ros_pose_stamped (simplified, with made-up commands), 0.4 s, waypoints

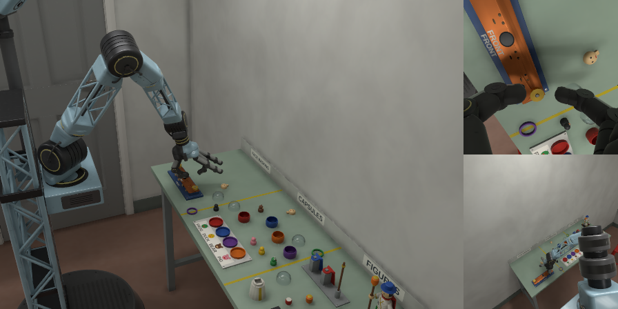R 580 4 88, 26 0 -97, 91 -34 24, 37, tips 0 -31 158, 30 125 157, 0 29 160, -30 122 160. Base. Camera 14 -1658 1138, 36 80 -47, 92 -40 2
pose: {position: {x: 0.5803, y: 0.0040, z: 0.0884}, orientation: {x: 0.812, y: 0.570, z: 0.106, w: 0.074}}
gripper: {position: 0.0369}
thumb: {thumb_x: 0.0000, thumb_y: -0.0312, thumb_z: 0.1577}
index: {index_x: 0.0303, index_y: 0.1248, index_z: 0.1568}
middle: {middle_x: 0.0000, middle_y: 0.0290, middle_z: 0.1597}
ring: {ring_x: -0.0303, ring_y: 0.1217, ring_z: 0.1597}
base: {forward: 0.0000, left: 0.0000, turn_left: 0.000}

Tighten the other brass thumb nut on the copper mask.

pose: {position: {x: 0.5905, y: 0.0326, z: 0.0957}, orientation: {x: 0.894, y: 0.400, z: 0.189, w: 0.073}}
gripper: {position: 0.0367}
thumb: {thumb_x: 0.0000, thumb_y: -0.0314, thumb_z: 0.1576}
index: {index_x: 0.0303, index_y: 0.1248, index_z: 0.1569}
middle: {middle_x: 0.0000, middle_y: 0.0292, middle_z: 0.1597}
ring: {ring_x: -0.0303, ring_y: 0.1255, ring_z: 0.1560}
base: {forward: -0.0001, left: 0.0000, turn_left: 0.000}
